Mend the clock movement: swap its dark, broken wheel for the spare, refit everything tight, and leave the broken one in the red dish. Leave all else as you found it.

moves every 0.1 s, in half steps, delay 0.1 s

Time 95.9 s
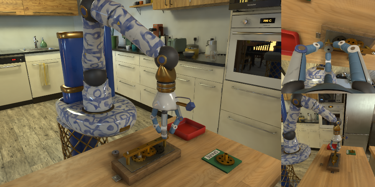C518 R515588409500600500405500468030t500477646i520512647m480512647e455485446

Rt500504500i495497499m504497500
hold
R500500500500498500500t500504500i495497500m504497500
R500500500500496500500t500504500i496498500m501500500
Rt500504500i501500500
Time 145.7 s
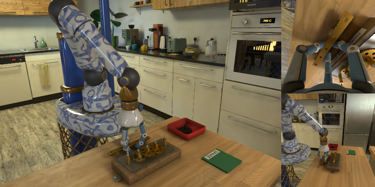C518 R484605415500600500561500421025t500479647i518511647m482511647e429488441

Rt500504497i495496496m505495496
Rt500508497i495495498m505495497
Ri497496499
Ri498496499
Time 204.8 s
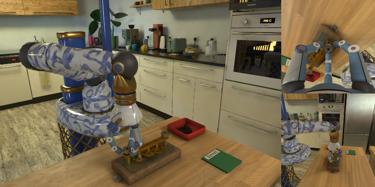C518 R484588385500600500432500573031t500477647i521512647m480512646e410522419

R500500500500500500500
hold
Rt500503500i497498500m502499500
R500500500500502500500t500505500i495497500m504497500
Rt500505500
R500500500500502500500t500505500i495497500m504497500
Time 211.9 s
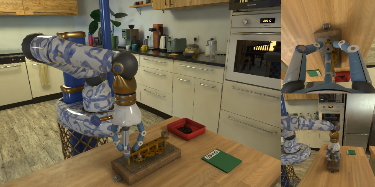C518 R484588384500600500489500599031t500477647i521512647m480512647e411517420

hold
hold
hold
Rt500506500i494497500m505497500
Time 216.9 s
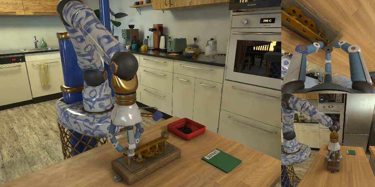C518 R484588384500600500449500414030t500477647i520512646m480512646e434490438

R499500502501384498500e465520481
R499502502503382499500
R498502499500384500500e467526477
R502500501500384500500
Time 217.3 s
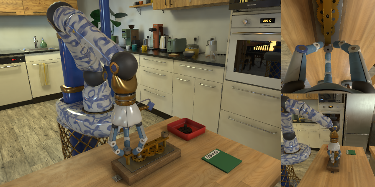C518 R484588385500600500525500403030t500477647i520512646m480512646e429493435

R500498500500382500500
R500500500500384500500e469532479
R500502500500384500500
R500500500500384500500
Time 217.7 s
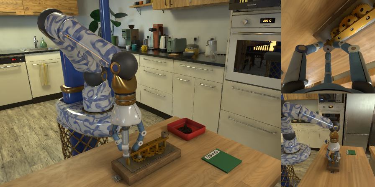C518 R484588385500600500591500458030t500477647i520512646m480512646e422499430

R500500500502384501500e474536478
R500500500502382501500
R500500500500384500500
R502500501500386500500e479538481
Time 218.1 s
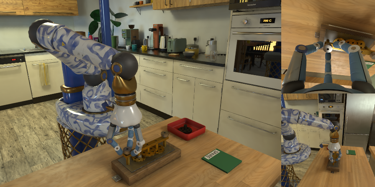C518 R484588384500600500589500545030t500477647i520512646m480512646e416507425

R502500501500384500500
R500502500501384498500
R499500502500382500500e486538485
R500500500500392500500
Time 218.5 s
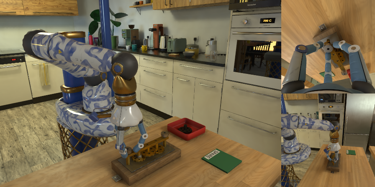C518 R484588385500600500522500598030t500477647i520512646m480512646e412514422

R500500500500434500500
R500500500500478500500
hold
hold
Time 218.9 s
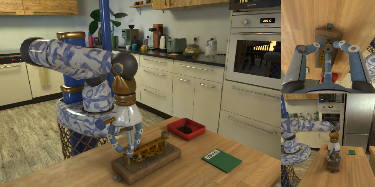C518 R484588384500600500470500596030t500477647i520512646m480512646e411519420

Rt500503500i498499500m502499500
R500498500500502500500t500505500i496498500m504498500
Rt500505500
R500500500500502500500t500505500i496498500m504498500
R502500501500504500500i499499500m504498500
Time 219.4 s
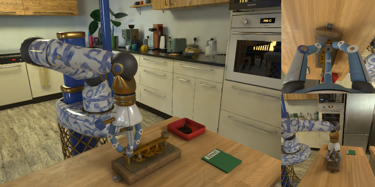C518 R484588384500600500472500596023t500481647i518510646m483510646e411519420

R502500501500512500500t500502499i498499499m502499499
R500500500500550500500t500505497i494496497m505496497e504488505
R499500502500594500500t500509496i489494495m509494495
R499500502500612500500m508494495e513468513
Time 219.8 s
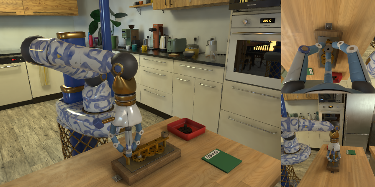C518 R484588384500600500499500600021t500482647i517510646m485510646e412515421

R500498500499616502500t500509496i490495495m509493495
R500498500500618500500e517464514
R500498500500618500500m508493496
R500498500500616500500e520466516
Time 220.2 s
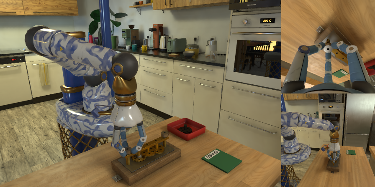C518 R484589384500600500577500564020t500482647i516509646m485509646e416508425

R502498501500616500500
R502498501500616500500
R502498501500616500500e525468520
R502498501500616500500
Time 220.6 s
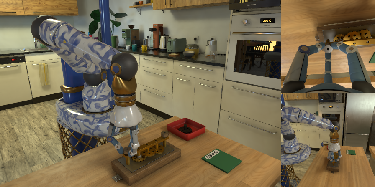C518 R484589384500600500600500492020t500482647i516509646m485509646e420502428

R500498500500616500500e527472521
R502498501500618500500
R502498501500616500500i493494496m509494495
R502498501500616500500e528476519
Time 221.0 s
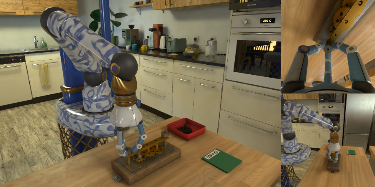C518 R484589384500600500556500417020t500482647i515509646m484509646e426495433

R502498501498616499500
R502498501500616500500
R503498502500616500500e530482516
R503498499500616500500
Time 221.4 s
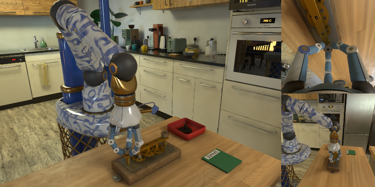C518 R484589384500600500461500408020t500482647i515509646m484509646e435489438

R503498499500616500500
R503498499499616502500e526488515
R503498499499614502500t500509496m509492495
R503498499500616500500
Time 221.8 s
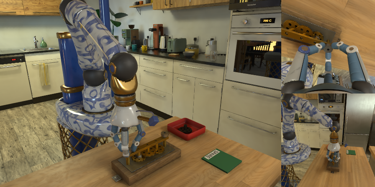C518 R484589385500600500407500462020t500483646i515510646m484510646e439487440

R503498499500608500500
R503498499500566500500
R503496499499522502500
hold
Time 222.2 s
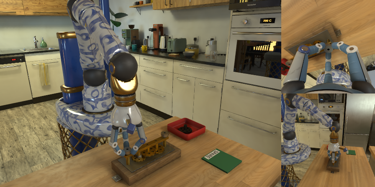C518 R484589385500600501406500533020t500483646i516510646m485510646e445485443

hold
R500500500500500500500
hold
hold
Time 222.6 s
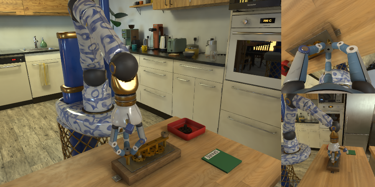C518 R484589385500600500406500535020t500483646i516510646m485510646e445485443

hold
R500500500500500500500
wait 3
Rm508492495
R501498498500498500500t500504498i496497498m504496498
R501496498500496500500t500499500i500500501m500500501
R501496498498496499500i501500500m499500500
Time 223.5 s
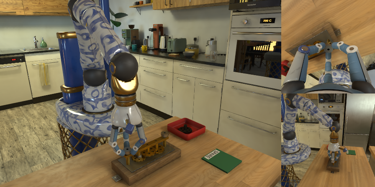C518 R484589385500600500406499534021t500482646i517511646m484510647e445485443

R500498500498488499500t500498500i502500500m499501500
R500500500500448500500t500498500i502500499m499500499
R500500500502406501500t500497500i503501499m498501499
R500500500500388500500e473510486
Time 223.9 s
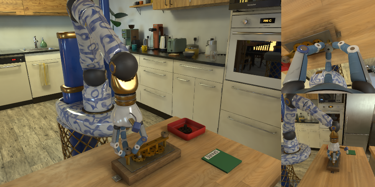C518 R484589385500600500400500496026t500480647i519511646m482511646e443486442

R500500500500384500500i501500500
R498500499500384500500i499500500
R500500500500384500500t500498500e468512483
R499500502501384498500i500500501m499500501
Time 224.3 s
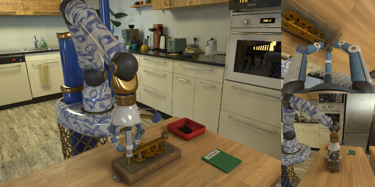C518 R484589385500600499440499420028t500478647i519512646m481512646e437488439

R500500500503384499500
R500500500502382501500e469520481
R500500500500384500500
R497500501500384500500e466524482
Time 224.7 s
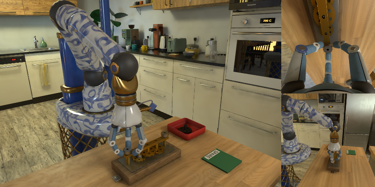C518 R484589384500600500514500401030t500477647i520512647m480512647e432491436

R500500500500384500500
R500500500501384498500
R500500500500384500500e468530476
R500500500500384500500
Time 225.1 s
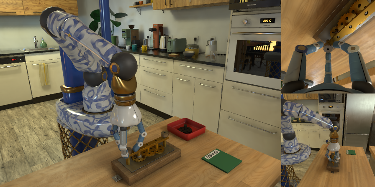C518 R484588385500600500586500449030t500477647i520512647m480512647e425496432

R500502500500384500500
R500502500500382500500e474538478
R502500501502382501500
R500500500502384501500
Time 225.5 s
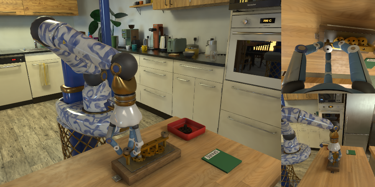C518 R484589384500600500594500535030t500477647i520512647m480512647e418504427

R499500502500384500500e477538480
R499500502500382500500
R500502500500390500500
R500500500500434500500
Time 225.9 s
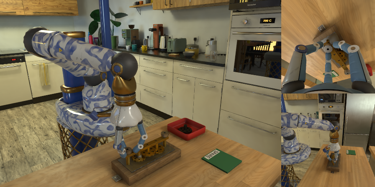C518 R484589385500600500523500597030t500477647i520512647m480512647e413513422

R500500500
R500500500500498500500
R500500500500500500500
hold
Rt500503500i497498500m503498500
Rt500505500i496497500m505497500
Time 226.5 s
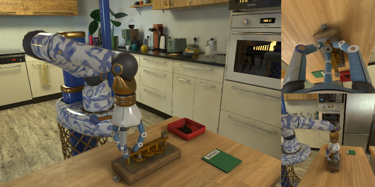C518 R484589384500600500513500599030t500477647i520512647m480512647e413514422

R500500500500502500500t500505500i496497500m505497500
R500500500500504500500t500505500i495497500m505497500
Rt500500499i499500500m503498500
R500500500500502500500t500505497i493496496m507496496
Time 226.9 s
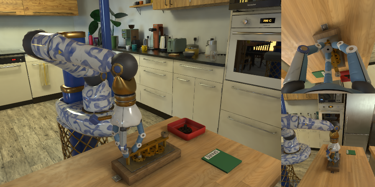C518 R484589384500600500515500599022t500481647i517510647m484510647e413513422

R500500500500510500500t500510495i487493492m512492492e498504499
R500500500500552500500t500512495i485491491m514491491e504492505
R500498500500594500500t500509496i488494494m511493494
R500498500500614500500t500509496i488494494m511492494
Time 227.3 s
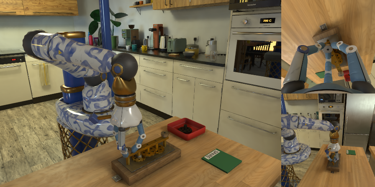C518 R484589385500600500532500595020t500482646i516509646m486509646e413513422

R500498500500616500500t500511496i486493493m513491493e519464518
R500498500499616502500t500512495i484492492m514490492
R500498500499618502500t500513494i484492491m515490491e524466519
R500498500500618500500m515489491
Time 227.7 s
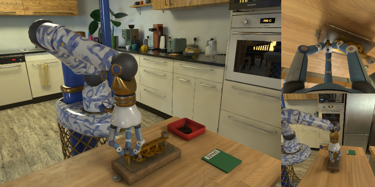C518 R484589385500600500593500537019t500482646i516509646m486509646e418504427

R500498500500616500500
R502496501500616500500e527468521
R502496501498618499500
R500498500498616499500e528474519
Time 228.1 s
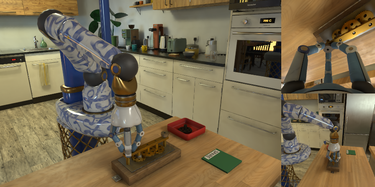C518 R484589384500600500581500441019t500482646i516509646m485509646e425496432

R502496501500616500500
R500496500500618500500
R502496501500618500500e531478519
R502496501500616500500
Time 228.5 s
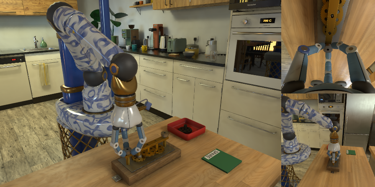C518 R484589384500600500515500401019t500482646i515509646m485509646e431492436

R502496501500616500500
R502496501500616500500e528486516
R502496501500616500500
R502496501499616502500
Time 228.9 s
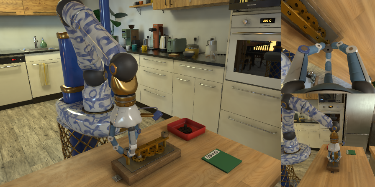C518 R484589384500600501433501426019t500483646i515509646m485510647e437488439

R502496501499616502500e526488515
R503496499500616500500m514486490
R503496499498608499500t500511495i482494492m512484491
R503496499497568501500
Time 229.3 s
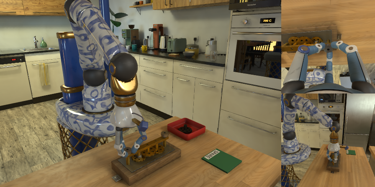C518 R484589385500600501401500515019t500483646i517506646m488514646e445485443

R501496498499524502500i480497492m510480491
Ri479498491m508479491
hold
R500500500i479499491m508477490
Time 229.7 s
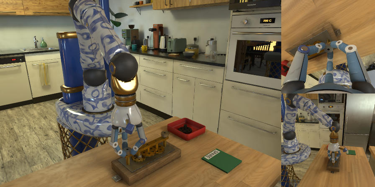C518 R484589385500600500406500534019t500483646i517506647m489514646e446485444

hold
hold
Ri479500491m508477490
Rt501510495i482499492m511484491
R501498498t500504498i493500497m504494497
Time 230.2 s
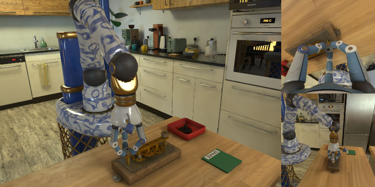C518 R484589385500600500406500534019t500483646i517507647m489513646e446485444

R501496498t500499500i501499500m499500500
Ri501500500m499500500
R500496500t500498500i501500500m498499500
R500488500t500498500i502501500m498499500
R500474500t500495500i504502500m496500500
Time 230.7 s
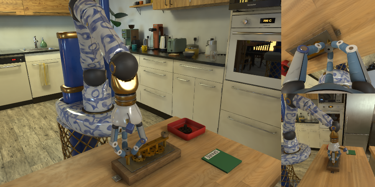C518 R484589384500600500406500534024t500481646i519508647m487516647e446485444

R501466503492488502500t500490500i508506499m488502499
R499464504479470505500t500485500i511509499m484504499
R501464506469458513500t500482501i514511500m482505500
R501468506466452518500t500486500i512509500m486505500
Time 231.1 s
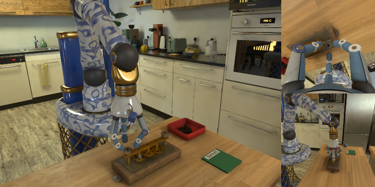C518 R484582384499600492403500524041t500471646i525512646m477517646e446481450

R500470507465448522500
R499472509466450525500
R499472509465452530500t500499500
R499472509466452532500
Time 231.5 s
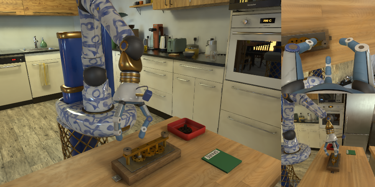C518 R484575385492593464402486488068t500458646i537521646m464522646e447475464

R498470511468454536500
R497470512467458541500
R495472514469462542500
R495476514473466540500
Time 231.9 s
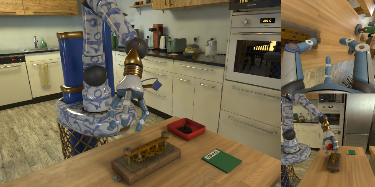C518 R483568387486577438419455463069t500457646i537521646m463522646e448472475

R498480511480476530500
R500488507486486520500
R498494503492494512500
hold
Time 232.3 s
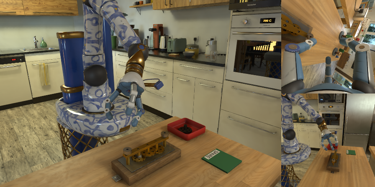C518 R482564389483562423441431458069t500457646i537521646m463522646e448472480

R500500500
hold
hold
hold
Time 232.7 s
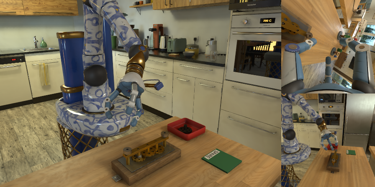C518 R482564389483561423441431458069t500457646i537521646m463522646e448472479

hold
hold
hold
hold
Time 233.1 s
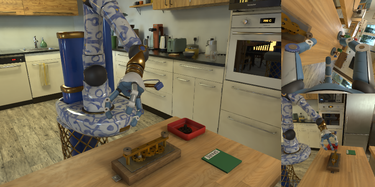C518 R482564389482561423441431459069t500457646i537521646m463522646e448472479

done
